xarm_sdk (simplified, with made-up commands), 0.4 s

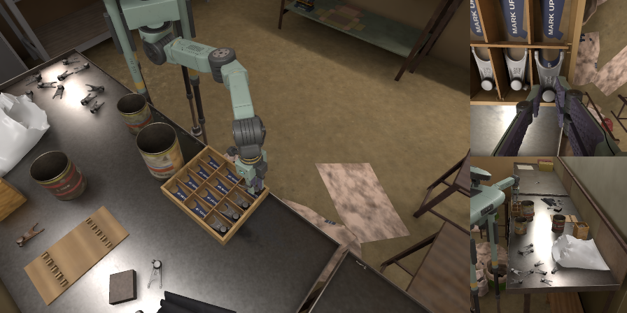R 919 121 67, 13 8 -99, -49 87 0, 20. Base. Camera 1289 -87 840, -53 20 -82, 37 93 -1
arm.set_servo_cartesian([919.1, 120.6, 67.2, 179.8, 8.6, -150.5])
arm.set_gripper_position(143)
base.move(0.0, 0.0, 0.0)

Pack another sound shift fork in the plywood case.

arm.set_servo_cartesian([918.8, 120.9, 42.8, 179.8, 8.5, -150.5])
arm.set_gripper_position(103)
base.move(0.0, -0.1, 0.0)
